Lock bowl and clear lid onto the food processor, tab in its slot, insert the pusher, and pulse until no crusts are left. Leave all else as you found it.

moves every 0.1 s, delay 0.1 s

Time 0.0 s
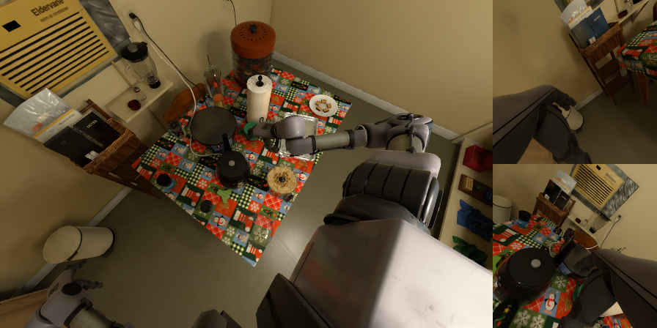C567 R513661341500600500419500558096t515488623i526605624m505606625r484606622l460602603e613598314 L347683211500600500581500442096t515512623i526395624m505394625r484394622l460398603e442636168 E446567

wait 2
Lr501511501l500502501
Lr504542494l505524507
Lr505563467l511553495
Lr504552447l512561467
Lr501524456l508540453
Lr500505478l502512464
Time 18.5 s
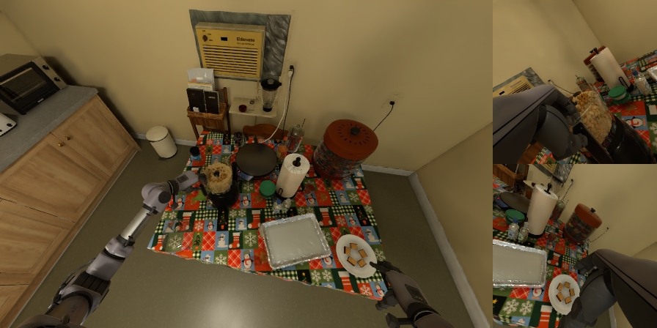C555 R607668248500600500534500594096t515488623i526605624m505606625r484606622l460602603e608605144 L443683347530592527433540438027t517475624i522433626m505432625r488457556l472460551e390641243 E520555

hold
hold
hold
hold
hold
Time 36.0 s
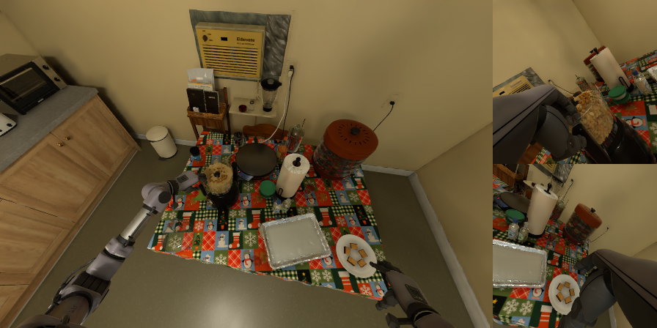C555 R607668248500600500534500594096t515488623i526605624m505606625r484606622l460602603e608605144 L443683347530592527433540438027t515475624i522434626m505432625r488457556l472460551e390641243 E520555

hold
hold
hold
hold
Lt511443466
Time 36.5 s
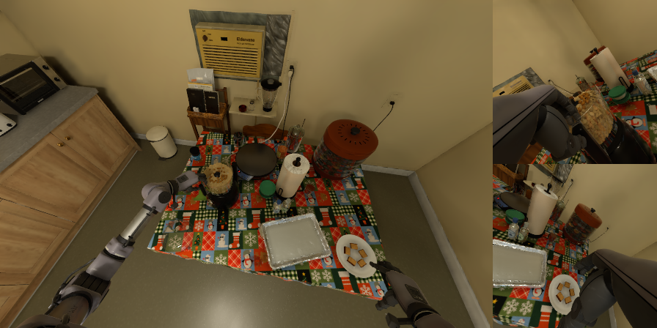C555 R607668248500600500534500594096t515488623i526605624m505606625r484606622l460602603e608605144 L443683347530592527433540438027t514475624i522434626m505432625r488457556l472460551e390641243 E520555

hold
hold
hold
hold
hold
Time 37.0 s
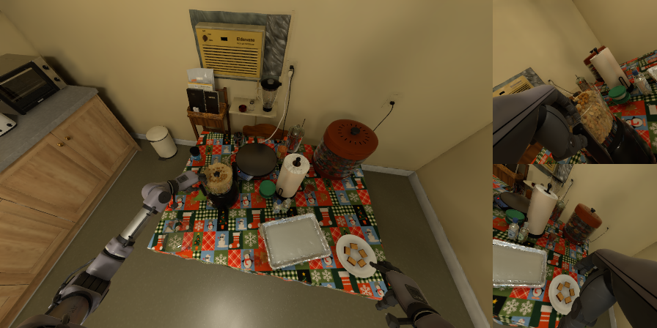C555 R607668248500600500534500594096t515488623i526605624m505606625r484606622l460602603e608605144 L443683347530592527433540438027t516476624i522434626m505432625r488457556l472460551e390641243 E520555

hold
hold
hold
hold
hold
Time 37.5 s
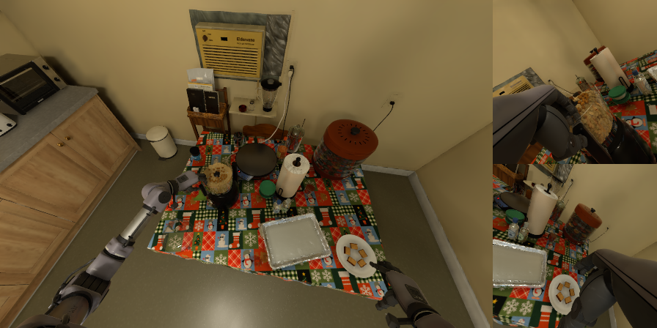C555 R607668248500600500534500594096t515488623i526605624m505606625r484606622l460602603e608605144 L443683347530592527433540438027t516476624i522434626m505432625r488457556l472460551e390641243 E520555

hold
hold
hold
hold
hold
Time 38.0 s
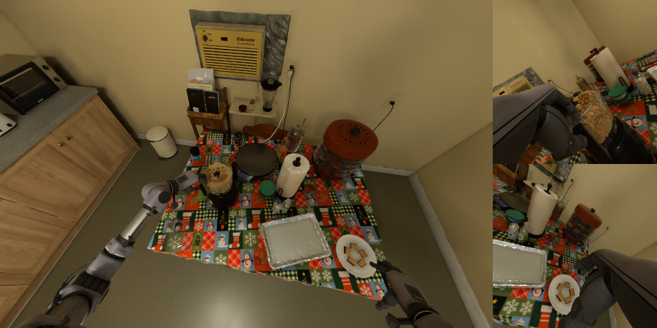C555 R607668248500600500534500594096t515488623i526605624m505606625r484606622l460602603e608605144 L443683347530592527433540438027t516476624i522434626m505432625r488457556l472460551e390641243 E520555

hold
hold
hold
hold
Lt508443466
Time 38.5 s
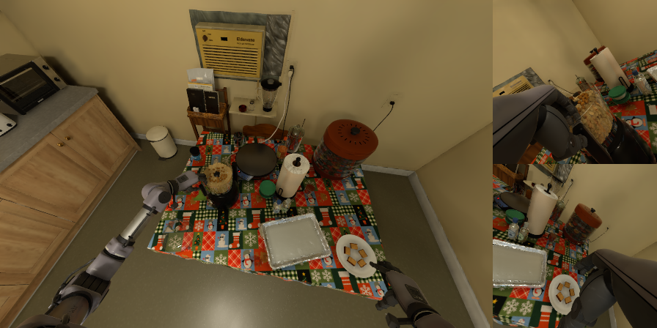C555 R607668248500600500534500594096t515488623i526605624m505606625r484606622l460602603e608605144 L443683347530592527433540438027t516476624i522434626m505432625r488457556l472460551e390641243 E520555

hold
hold
hold
hold
hold
